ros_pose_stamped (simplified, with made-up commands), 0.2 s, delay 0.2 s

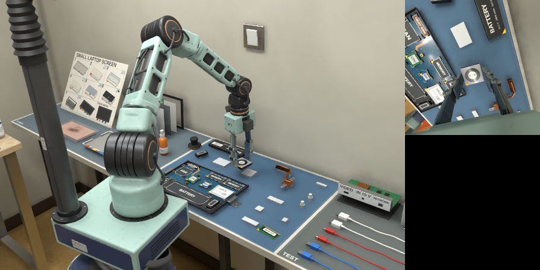R 568 -18 847, 1 -1 -100, 94 -34 1, 53. Base. Camera -665 -659 1655, 75 49 -45, 52 -85 -6
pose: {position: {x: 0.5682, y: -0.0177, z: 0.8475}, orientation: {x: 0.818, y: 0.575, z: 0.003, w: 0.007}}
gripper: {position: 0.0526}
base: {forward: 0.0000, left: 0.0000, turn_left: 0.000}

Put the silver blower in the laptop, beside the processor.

pose: {position: {x: 0.5296, y: 0.0672, z: 0.8539}, orientation: {x: 0.955, y: 0.295, z: 0.002, w: 0.003}}
gripper: {position: 0.0441}
base: {forward: -0.0001, left: 0.0001, turn_left: 0.000}
